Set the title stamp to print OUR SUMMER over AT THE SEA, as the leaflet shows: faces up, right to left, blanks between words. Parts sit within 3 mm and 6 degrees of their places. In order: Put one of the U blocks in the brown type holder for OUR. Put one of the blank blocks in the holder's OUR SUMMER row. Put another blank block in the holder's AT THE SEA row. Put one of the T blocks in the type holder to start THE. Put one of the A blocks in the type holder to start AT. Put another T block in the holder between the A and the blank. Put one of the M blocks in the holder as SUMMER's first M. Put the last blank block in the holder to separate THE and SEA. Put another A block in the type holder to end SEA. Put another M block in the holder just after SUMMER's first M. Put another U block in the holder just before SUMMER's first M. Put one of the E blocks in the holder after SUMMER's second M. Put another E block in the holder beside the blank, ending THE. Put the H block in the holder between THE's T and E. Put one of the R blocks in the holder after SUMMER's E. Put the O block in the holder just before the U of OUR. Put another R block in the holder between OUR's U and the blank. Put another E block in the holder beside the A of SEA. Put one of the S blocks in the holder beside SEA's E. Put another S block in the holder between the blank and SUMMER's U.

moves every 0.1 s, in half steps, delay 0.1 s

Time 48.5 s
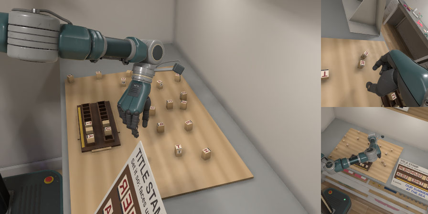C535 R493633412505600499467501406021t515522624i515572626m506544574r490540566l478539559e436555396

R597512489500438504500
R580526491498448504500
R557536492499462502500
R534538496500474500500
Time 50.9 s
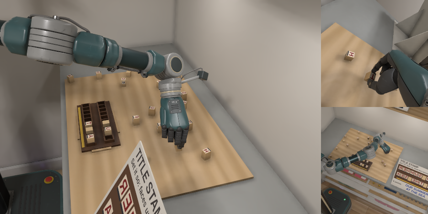C535 R515640409500600500516500401008t515529624i517561625m506544571r490540563l479539557e440560402

R440450515500536500500t502515496m500500497r500500497l500500498
R414462520500552500500i501485495m500500497l500500498
R395474523499564502500m500500497r500501497l500500498
R387486524499568502500
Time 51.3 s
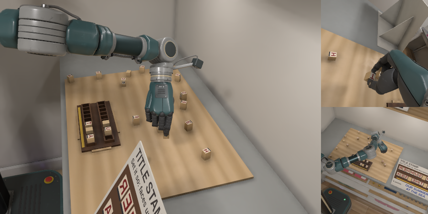C535 R503630412501600501491501400008t515529624i517561626m506544567r490540560l479540554e437553398

R387494525499568502500m500500497r500501498l500501498
R387498525499570502500
R387500525499570502500e480506466
R386500527501570503500m500501499r500501499l500501499e473508458
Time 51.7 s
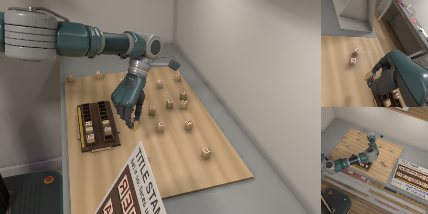C535 R479629417501600500443500418008t515529624i515561626m507544564r490541557l478541552e433554391

R386500527501570503500e466508452
R399510523501562503500
R417524519500552500500r499502499
R438532514500538500500
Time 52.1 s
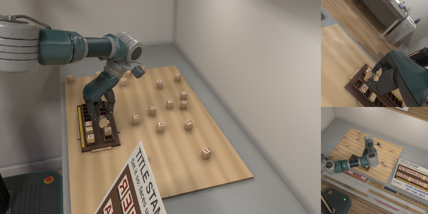C535 R454630423501600499409500458009t515529624i515561626m507545563r490542556l478542551e425556380

R459534510501526503500
R478524507
R494508503502504501500
R496500503
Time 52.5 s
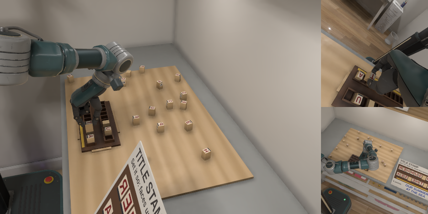C535 R446636425500600499404500473009t515529624i515561626m507545563r489543556l478542551e424558378

hold
hold
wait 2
R497502501500502500500
R497506501
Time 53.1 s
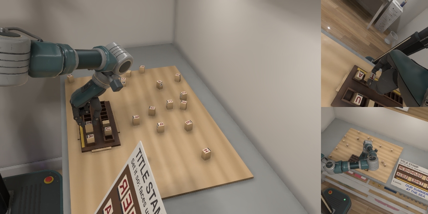C535 R446636425500600500404500474009t515529624i515561626m507545563r489543556l478542551e424558378

R497510501
R499510502
R499510502
R497510501
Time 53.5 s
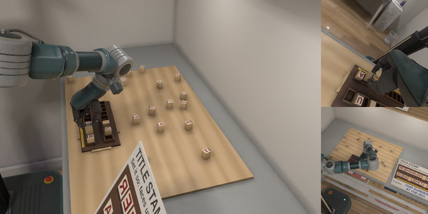C535 R446638425499600500403499474009t515529624i515561626m507545563r489543556l478542551e424559378

R497510501
R496510503
R496510503
R497510501
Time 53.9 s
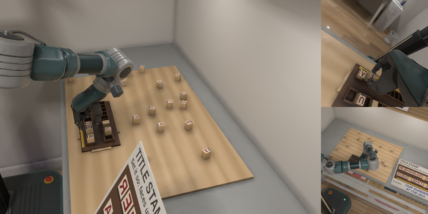C535 R446641425499600500403499474009t515529624i515561626m507545563r489543556l478542551e425560379

R497510501
R497510501
R497510501
R497510501
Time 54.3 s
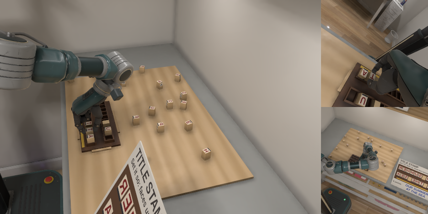C535 R446643425500600500403500474009t515529624i515561626m507545563r489543556l478542551e425561379

R497510501
R499508502
R499504502
R497498501
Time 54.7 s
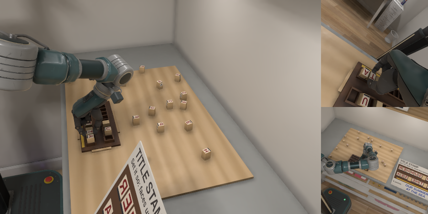C535 R446645425499600500403499474009t515529624i515561626m507545563r489543556l478542551e425562379

hold
hold
hold
hold
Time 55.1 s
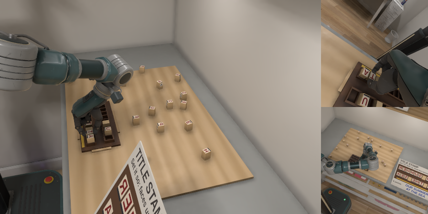C535 R446645425500600500403499474009t515529624i516561626m507545563r489543556l478542551e425562379

hold
R499500502t501510498i502490497
Rt500502500i500498500
Rt500499500i500501500
Rt500499500i500501500
Rt500498500i500502500
Rt500498500
Rt500496499i499504499
Rt500497500i499505500m500500502r500499502l500499501
Rt500499500i500504500m500499505r500498504l500499504
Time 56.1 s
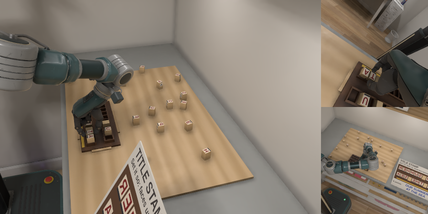C535 R446645425500600500403500474014t515526624i515565626m507545563r489543556l478542551e425562379

Ri500502500m500497506r501497505l500499503
R497494501t500498500i500504499m500500505r500499506l501499505
R497480501m500501504r500500504
R498466504m500501504r500500504l500500503
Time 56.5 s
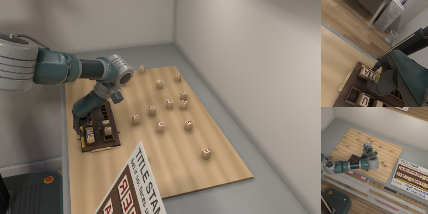C535 R446645425500600500403499474017t515524624i515569625m507543568r490540561l478540555e425562379

R499462511500496500500i500501500m500500502l500500502
R503464524500490500500m499500502r500500502
R508464548500478500500m499500502
R516466572500468500500r500500501l501500501
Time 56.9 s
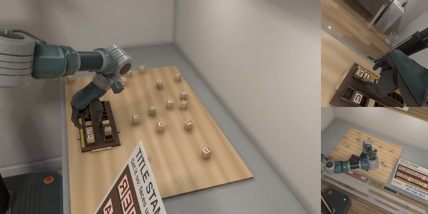C535 R447637427500600500404500471021t515522624i515572625m506544572r490540565l478540558e425559380

R520474597500456500500
R524482613500448500500m500500501e564488609
R522492619500446500500l500499501e558492620
R523498617500446500500e547496623
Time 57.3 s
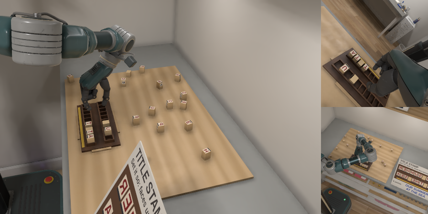C535 R451632446499600500418499443021t515522624i515573625m506544573r490540566l479540559e437557398

R522500616500446500500e536488628
R523500617501446498500e524480633
R525498618501446498500e512486629
R523498617501446498500
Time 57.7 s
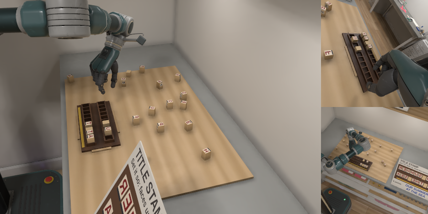C535 R457632472499600500448499415021t515522624i515573625m506544574r490540566l478539560e445554426

R523498617501446498500
R524504613503448499500
R519520599503454499500
R515534578501464498500
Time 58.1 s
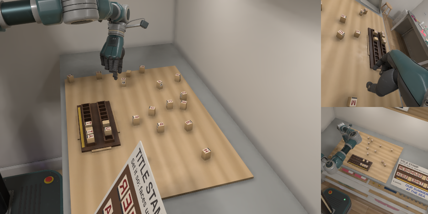C535 R463632497499600500486500401021t515522624i515573625m506544574r490540566l478539560e444555452

R510542553501474498500
R506540531501484498500
R502522513e496524512
hold
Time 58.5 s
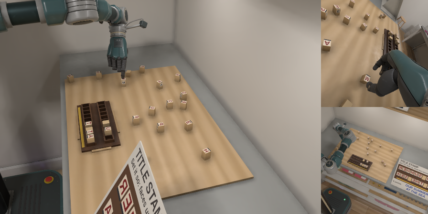C535 R466640510499600499507499400021t515522624i515573625m506544574r490540566l478539560e441561465

hold
R498500499
R498504499
R495514497
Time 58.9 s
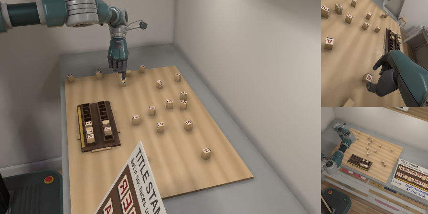C535 R466641510500600500507500400021t515522624i515573625m506544574r490540566l478539560e441562465

R493522496t500503500i500497500
R495526497t500504500i500496500
R498524499501498498500t500504500
R497514501t500504500i500496500
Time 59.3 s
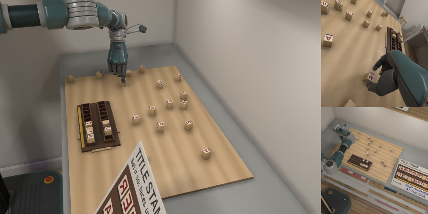C535 R465646510500600500507500400017t515525624i515570625m506544574r490540566l478539560e441565465

R497506501500500500500t500503500i500496500e500518500
Rt500503500i500496500
Rt500503500i500496500
R498494499t500503500i500496500
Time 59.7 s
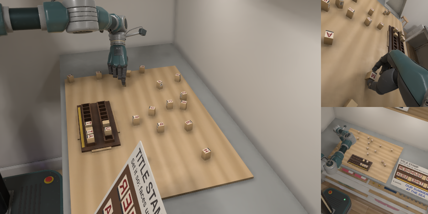C535 R465647510500600500507500400012t515528624i515566625m506544574r490540566l478539560e441567464

R497488501t500503500i500496500
R497476501t500501500i500499500
R496466498500502500500t501506498i501494498m500500499r500500499l500500499
R496454491500506500500t501511496i502489496m500500497r500500497l501500497
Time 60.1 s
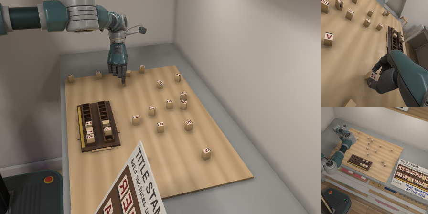C535 R465645510500600500507500400009t515530625i515564626m506544574r490540566l478539560e442566464

R493450480500514500500t501513496i502487496
R490450459500530500500t501513496m500500497r500500497l501501497
R485458435500546500500m500500497r500500497l501501497e514474440
R479468412500562500500m500500497e515474417
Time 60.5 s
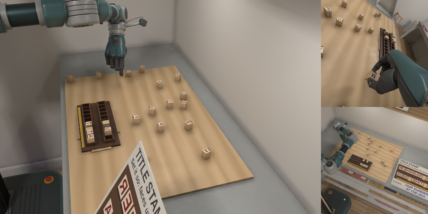C535 R464635505500600500495500400008t515531624i516563625m506544571r490540563l479539557e444560458

R474480395499572502500m500500497r500500497l500500498e511468404
R475490391499578502500m500500497r500500497l500500498e505472394
R474496393499580502500
R472500392499578502500m500500497r500501497l500501498
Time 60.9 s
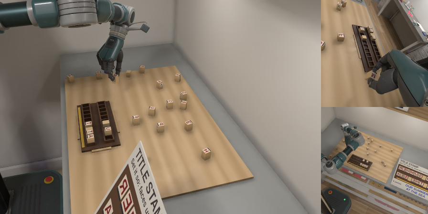C535 R459630481501600501441501419007t515531624i516563625m506544567r490540559l479540553e446553430

R473504397499576502500
R476512410499566502500
R481522431498552499500m500501498r499501499l500501499
R486530454498536499500
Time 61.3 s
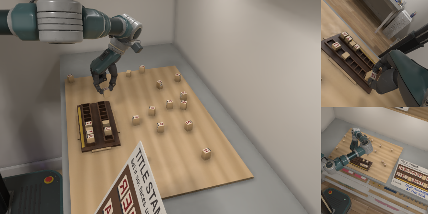C535 R454632460500600500408500460007t515531624i516563625m506544564r490541557l479541552e441555406

R490532472499522502500
R495532488499510502500r500502499
R497528496
R497516501
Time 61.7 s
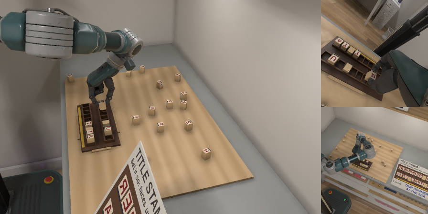C535 R453638454500600500404500474008t515531624i516563625m506545563r490542556l478542551e439557402

hold
hold
hold
R498500504502502501500
R499504506502504505500
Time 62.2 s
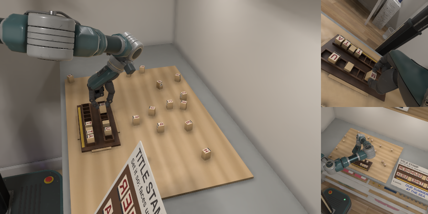C535 R453640454500600500404500473008t515531624i516563625m506545563r490543556l478542551e440559403

R499508506502504505500
R500510504
R497510501
R497510501
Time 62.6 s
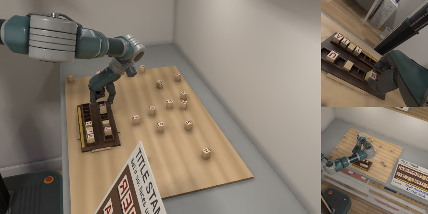C535 R453642455497600501403497475008t515531624i516563625m506545563r490543556l478542551e440561404

R497510501
R497510501
R497510501t502512497
R497510501
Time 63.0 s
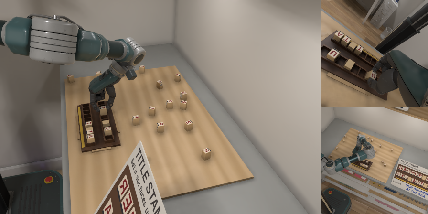C535 R453644455497600501403497476008t515531624i516563625m506545563r490543556l478542551e440561404

R499510502
hold
R497498501
hold
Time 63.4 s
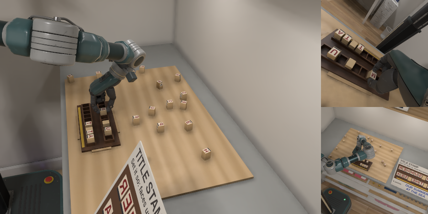C535 R453645455497600501403497476008t516531624i516563625m506545563r490543556l478542551e440562404

hold
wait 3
Rt501509498i500491498
Rt500502499i500497499
Rt500499500i500501500
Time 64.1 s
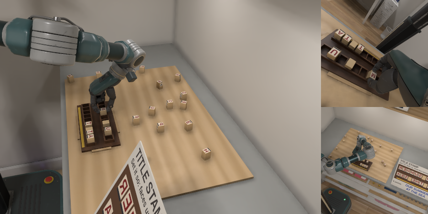C535 R453645455497600501403497475009t515530624i515564625m506545563r490543556l478542551e440562404

Rt500499500i501501500
Rt500498500i500502500
Rt500498500i500502500
hold
Rt500498500m500499503r500499502l500499501
R499496502t500496500i500503500m500499507r500496504l501497503
R499482502t500494500i500505500m500498507r500499505l501498505
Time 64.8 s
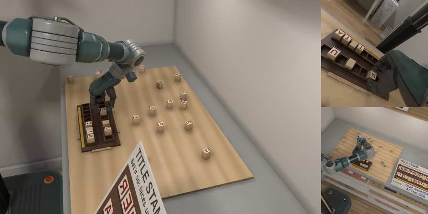C535 R453645455497600501403497475013t515527624i516567625m506544564r490543557l478541552e440562404

R498468504i499504500m500498505r500499503l500499503
R498462508500504500500m500499504r500501505l500500502
R501464519498514499500m500501504l500500502
R506464540496530500500m500500502
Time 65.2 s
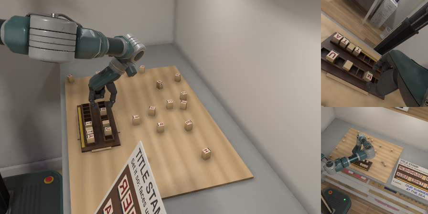C535 R453639456497600501402497478020t515522624i515571625m506542571r490541562l478539556e440559403

R510466562496544500500m500501502r500500502l501500502
R515476583494562499500
R518484598494574499500r500499501l500500502
R520492606493578501500r500499501l500500502
